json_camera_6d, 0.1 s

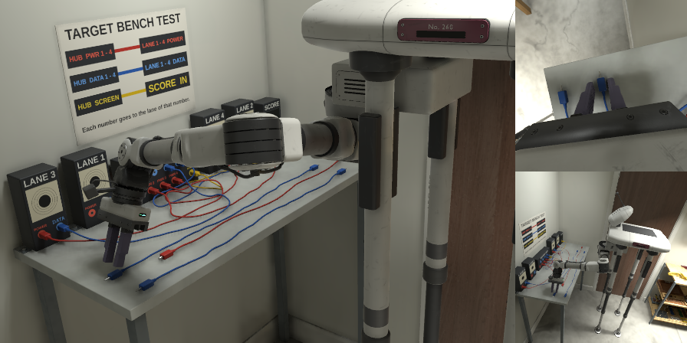R -301 183 1166, -22 98 0, -78 -17 60, 25. Base. Camera 1450, -7 -93 -35
{"arm": {"position": [-0.301, 0.183, 1.166], "rotation": [-0.589, -0.135, -0.797, -0.778, -0.173, 0.605], "gripper": 0.025}, "base": [0.000, 0.000, 0.000]}

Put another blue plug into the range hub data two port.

{"arm": {"position": [-0.300, 0.190, 1.169], "rotation": [-0.590, -0.135, -0.796, -0.777, -0.173, 0.605], "gripper": 0.025}, "base": [0.000, 0.000, 0.000]}
